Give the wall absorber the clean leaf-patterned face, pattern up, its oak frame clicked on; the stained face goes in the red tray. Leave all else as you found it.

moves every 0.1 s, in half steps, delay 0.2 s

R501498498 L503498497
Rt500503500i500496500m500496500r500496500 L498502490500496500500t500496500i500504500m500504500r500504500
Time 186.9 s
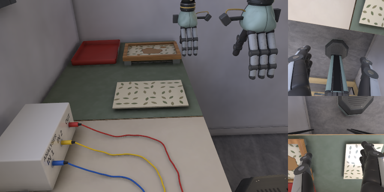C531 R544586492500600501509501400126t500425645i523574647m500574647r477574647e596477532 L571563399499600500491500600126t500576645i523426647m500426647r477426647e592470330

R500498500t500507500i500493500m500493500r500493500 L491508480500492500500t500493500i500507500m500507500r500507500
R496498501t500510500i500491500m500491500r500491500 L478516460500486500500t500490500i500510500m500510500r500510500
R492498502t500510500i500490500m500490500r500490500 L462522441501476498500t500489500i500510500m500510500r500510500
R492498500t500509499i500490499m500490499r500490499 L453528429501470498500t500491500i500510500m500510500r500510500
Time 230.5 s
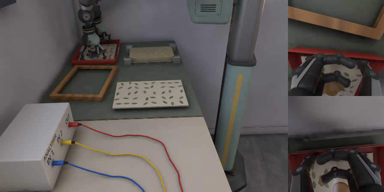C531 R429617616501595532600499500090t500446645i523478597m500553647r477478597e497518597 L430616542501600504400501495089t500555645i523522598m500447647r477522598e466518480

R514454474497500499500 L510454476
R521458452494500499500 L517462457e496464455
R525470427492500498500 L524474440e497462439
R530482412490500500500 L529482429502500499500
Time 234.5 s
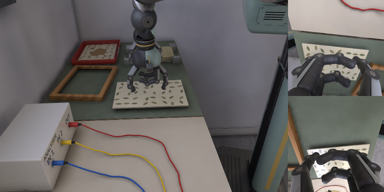C531 R504597481502600496600498500090t500446645i523478597m500553647r477478597e544501541 L505597426502600505400502497089t500555645i523522598m500447647r477522598e537505361

hold
hold
hold
hold
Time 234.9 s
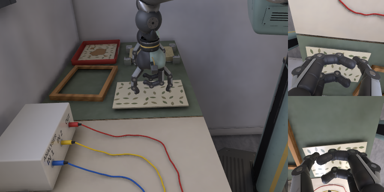C531 R504598481503600495600497500090t500446645i523478597m500553647r477478597e545501540 L505598425503600505400503497089t500555645i523522598m500447647r477522598e537505360

hold
hold
hold
R501512504 L500510500
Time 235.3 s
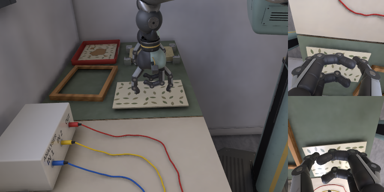C531 R505597480502600496600498500090t500446645i523478597m500553647r477478597e545501540 L506597424502600505400502497089t500555645i523522598m500447647r477522598e538505360

R501528504 L498524497
R497550507 L495544493498500501500
R496564508 L493558490
R497566507 L494560495498502501500
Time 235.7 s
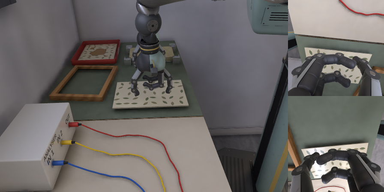C531 R504602481502600496600498500090t500446645i523478597m500553647r477478597e544505540 L505601424502600505400503497089t500555645i523522598m500447647r477522598e537507360

R499558506 L497554500
R502538499 L501536504501500502500
R503522493497500502500 L504520509503500500500
R504508485494500502500 L504508517506500501500
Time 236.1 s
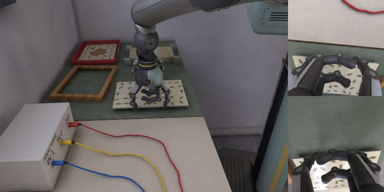C531 R503616482503600496600497500090t500446645i523478597m500553647r477478597e544513538 L503614423502600504400503498089t500555645i523522598m500447647r477522598e534512362

R505500482493500500500 L502500523508500501500
R503498483493500500500 L501498519507500500500
R503498483 L502498516506500501500
R505498482 L503496518
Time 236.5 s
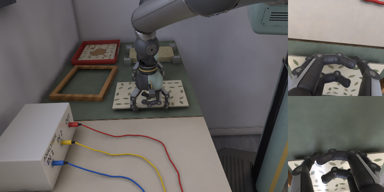C531 R503618480502600492600498500090t500446645i523478597m500553647r477478597e543515539 L504616426502600508400502497089t500555645i523522598m500447647r477522598e534513362

R505498482496498501500m500499500
L500496517
hold
R505496482
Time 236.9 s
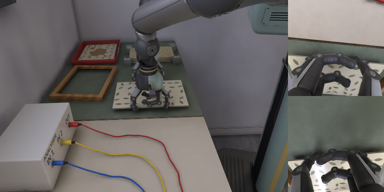C531 R503618479502600492600498500090t500446645i523478597m500554646r477478597e544515539 L504617426502600508400502497089t500555645i523522598m500448647r477522598e535513362

R505488482 L501488519e493488507
R505478482 L499478520
R505462487 L501462526
R508450497 L502448538
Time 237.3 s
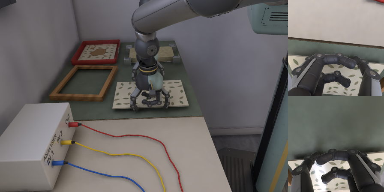C531 R503617480502600492600498500090t500446645i523478597m500553646r477478597e544514539 L504616426502600508400502497089t500555645i523522598m500448647r477522598e535511362

R509450520 L502448562
R508458546 L503458588
R507472569 L503470608
R508484580 L502482621e442484588
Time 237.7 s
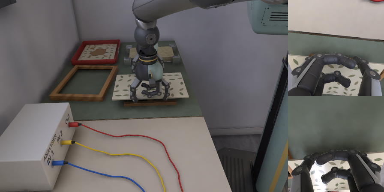C531 R504608486502600492600498500090t500446645i523478597m500553646r477478597e545507549 L504607432502600508400502497090t500555645i523522598m500448647r477522598e531507367

R508490585e521486568 L504490624e443486596
R508492585e523486564 L506490626
R508492585e527490566 L506490626
R508494587e529492562 L507492627
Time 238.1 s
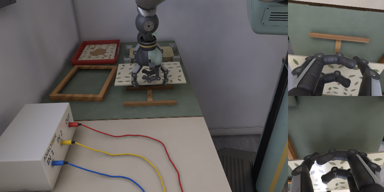C531 R504606508502600491600498500090t500445645i523478597m500553646r477478597e550504566 L505605454502600508400502497090t500555645i523522598m500448647r477522598e520505385

R507494586 L506492626
R507494586 L506492626
R507494586 L506492626
R508494587 L507490627
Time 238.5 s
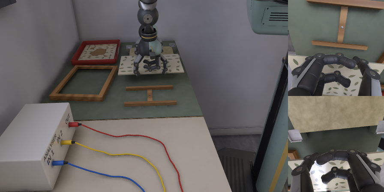C531 R505606531502600491600498500090t500445645i523478597m500553646r477478597e558502581 L506604477502600508400502497090t500555645i523522598m500447647r477522598e513505407

R507494586 L506490626
R505494587 L507490627e504502613
R505494587 L507492627e511502617
R506494584 L507492625e518508612
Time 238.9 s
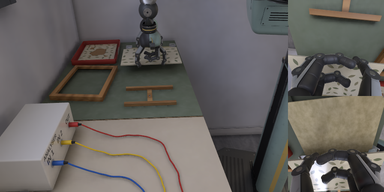C531 R507605554503600491600497500090t500445645i523478597m500552646r477478597e567501592 L506604501502600508400502497090t500554645i523522598m500447647r477522598e512506429

R506494581 L509492621e525512608
R504496575 L508492615e531506603
R503500552e510518515 L506496591e531510586
R502504528 L506500567
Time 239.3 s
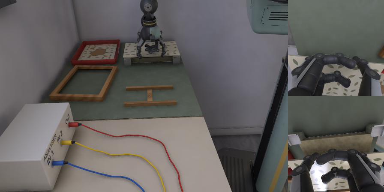C531 R508605577503600491600497500090t500445645i523478597m500552646r477478597e573501598 L508604524502600507400503497090t500554645i523522598m500447647r477522598e517507451

R501506502 L504502541
R501504484 L505500524
L504498517
hold
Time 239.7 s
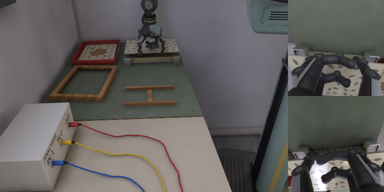C531 R508607586503600491600497500090t500445645i523478597m500552646r477478597e575503600 L508605533502600508400502497090t500554645i523522598m500447647r477522598e519509458

hold
hold
R500504476 L503498515
R499512474 L503504515
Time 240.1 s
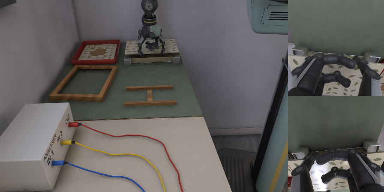C531 R508607586503600491600497500090t500445645i523478597m500552646r477478597e575504600 L508606533502600508400502497090t500554645i523522598m500447647r477522598e519509458

R499516474 L503510515504498499500
R498518477 L503512515
R500518476 L504512517
R501514477 L504510517
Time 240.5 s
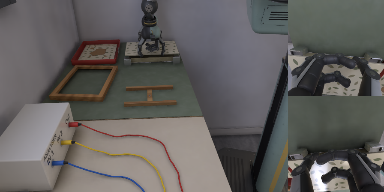C531 R508610586503600491600497500090t500445645i523478597m500552646r477478597e574506600 L508608533502600508400503497090t500554645i523522598m500447647r477522598e519511458

R501510477 L504506517
R501508477 L504504517
R500506476 L504502517
R500504476 L503500515
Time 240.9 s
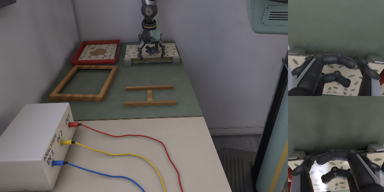C531 R508614586503600491600497500090t500445645i523478597m500552646r477478597e573508600 L508612533502600508400503497090t500554645i523522598m500447647r477522598e519513459

hold
hold
R501500480498498501500 L504498512503500500500
R501500487500498500500 L503498505500500500500
